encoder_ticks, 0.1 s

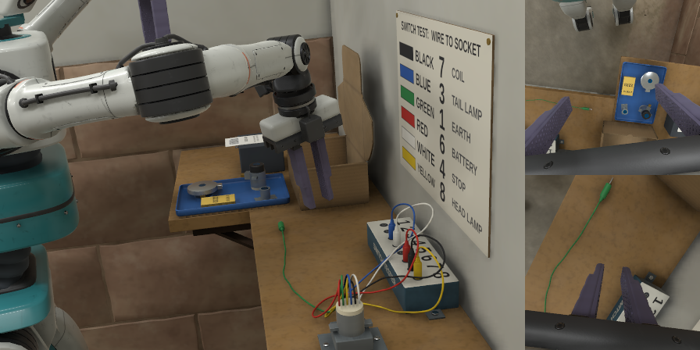R joints 103 48 -104 95 -86 76 -51, 535 -239 106, 17 7 -98, 98 12 18, 26. L joints 127 16 -83 91 -52 105 -97, 342 26 351, 0 0 -100, 0 100 0, 128. Torso joints 361. Camera 135 -1183 507, 29 90 -33, 94 -34 -10
3222,2590,867,3126,1072,2909,1472,26,3497,2232,1109,3086,1451,3241,940,128,361

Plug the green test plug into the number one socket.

3194,2638,894,3154,1119,2860,1500,26,3497,2232,1108,3086,1451,3241,940,128,361
